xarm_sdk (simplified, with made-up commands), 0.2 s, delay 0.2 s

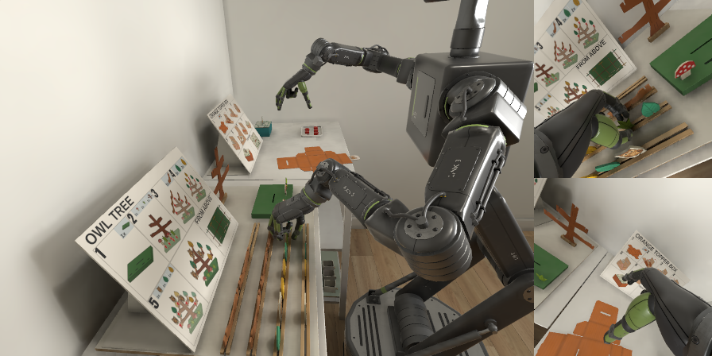R 476 -296 275, 0 0 -100, 100 8 0, 96, tips 15 -12 123, 24 105 124, 6 106 125, -10 40 66, -21 39 60. L 447 208 43, 6 1 -100, -100 -7 -6, 21, tips 15 -29 125, 23 -65 125, 6 -65 125, -10 -40 66, -21 -39 60. Base. Camera 339 877 554, 20 -87 -44, -98 -19 -7
right.set_servo_cartesian([476.4, -295.6, 274.5, 179.9, 0.1, 94.5])
right.set_gripper_position(850)
right.move_thumb(15.0, -12.3, 123.0)
right.move_index(23.9, 105.4, 124.4)
right.move_middle(6.1, 106.3, 125.3)
right.move_ring(-9.6, 39.9, 66.5)
right.move_little(-21.0, 38.5, 59.9)
left.set_servo_cartesian([446.8, 207.9, 42.7, -176.5, 0.1, -86.1])
left.set_gripper_position(183)
left.move_thumb(15.1, -28.9, 124.8)
left.move_index(23.4, -64.6, 125.3)
left.move_middle(6.3, -64.6, 125.1)
left.move_ring(-9.6, -40.4, 65.6)
left.move_little(-21.0, -39.4, 59.5)
base.move(0.0, 0.0, 0.0)

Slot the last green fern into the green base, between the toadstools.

right.set_servo_cartesian([476.6, -295.6, 274.4, 179.9, 0.1, 94.5])
right.move_thumb(14.9, -12.0, 123.1)
right.move_index(23.5, 105.5, 124.3)
right.move_middle(5.4, 106.3, 125.3)
right.move_ring(-9.7, 39.9, 66.7)
right.move_little(-21.1, 38.6, 60.2)
left.set_servo_cartesian([447.1, 208.0, 43.0, -176.5, 0.1, -86.1])
left.set_gripper_position(81)
left.move_thumb(15.1, -34.9, 124.8)
left.move_index(23.4, -59.6, 125.3)
left.move_middle(6.3, -59.6, 125.1)
left.move_ring(-9.6, -40.4, 65.1)
left.move_little(-20.8, -39.5, 59.7)
base.move(-0.1, 0.0, 0.0)
